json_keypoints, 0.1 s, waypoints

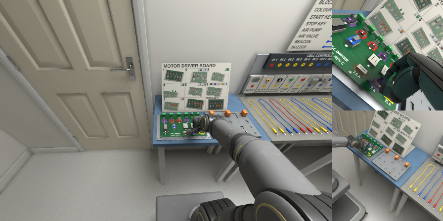R 428 -20 45, 9 0 -100, 100 -3 9, 0, tips 14 34 90, 16 42 92, 5 36 58. Base. Camera 23 154 550, 74 -5 -67, -6 -100 0
{"arm": {"points": [417.7, -20.2, 164.7, 418.1, -19.8, 44.3, 438.1, -20.4, 46.0], "thumb": [14.4, 33.6, 90.3], "index": [16.4, 42.4, 91.6], "middle": [5.4, 36.2, 58.3]}, "base": [0.0, 0.0, 0.000]}

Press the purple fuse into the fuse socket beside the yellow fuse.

{"arm": {"points": [418.4, -20.2, 160.6, 418.4, -19.4, 40.2, 438.7, -20.0, 41.9], "thumb": [14.7, 36.0, 89.0], "index": [16.8, 39.5, 90.0], "middle": [5.4, 37.2, 57.6]}, "base": [0.3, 0.5, 0.000]}
